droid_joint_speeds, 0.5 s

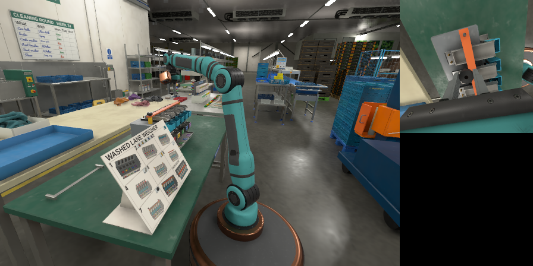R joints -26 10 74 0 95 -125, 691 303 327, 1 0 -100, -49 -87 0, 30. Base. Camera -708 437 531, 91 -23 -34, -24 -97 2

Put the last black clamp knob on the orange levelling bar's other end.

[0.13, 0.09, -0.10, 0.00, 0.00, -0.55, 0.82, 0.000, 0.000, 0.000]
